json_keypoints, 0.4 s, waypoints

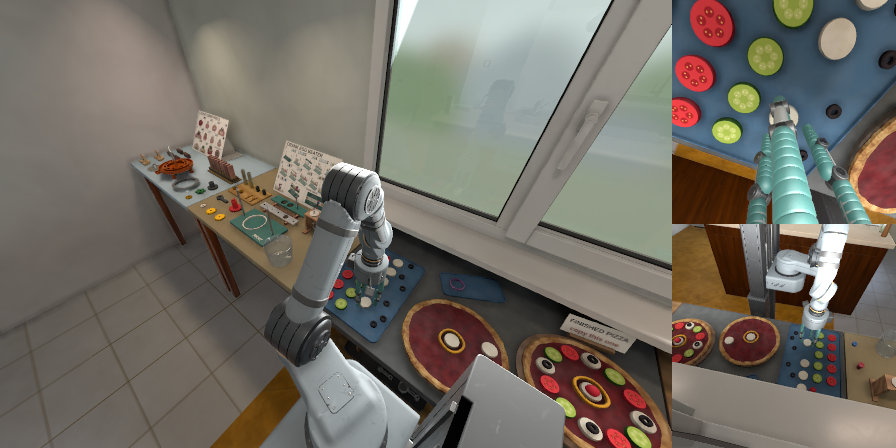R 237 -337 34, 1 0 -100, -26 -97 -1, 51. Base. Camera -4 104 761, 51 -59 -63, -76 -65 0
{"arm": {"points": [236.1, -337.7, 154.1, 246.0, -302.8, 34.3, 227.5, -371.5, 33.9]}, "base": [0.0, 0.0, 0.000]}

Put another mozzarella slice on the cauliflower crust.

{"arm": {"points": [238.2, -338.8, 140.7, 246.2, -308.7, 20.9, 229.6, -367.5, 20.6]}, "base": [-0.7, -0.1, 0.000]}
